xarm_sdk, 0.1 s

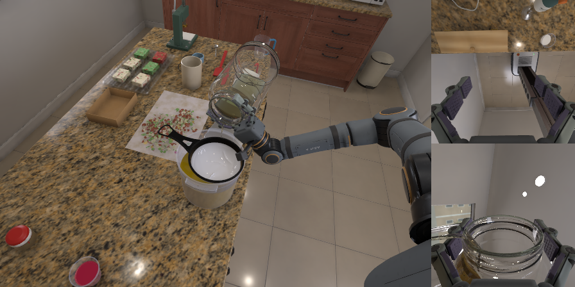R 476 -438 397, 77 4 64, -64 18 75, 102. L 403 335 452, 0 0 -100, 0 -100 0, 106. Camera 381 63 835, 12 -63 -76, -96 -27 7
right.set_servo_cartesian([476.4, -438.1, 397.4, 49.4, 9.1, 85.0])
right.set_gripper_position(814)
left.set_servo_cartesian([403.1, 334.7, 451.8, -179.9, 0.2, 0.0])
left.set_gripper_position(850)

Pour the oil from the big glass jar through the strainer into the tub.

right.set_servo_cartesian([479.2, -432.2, 383.2, 52.5, 16.4, 84.2])
right.set_gripper_position(734)
left.set_servo_cartesian([402.4, 335.9, 451.9, -180.0, 0.0, 0.0])
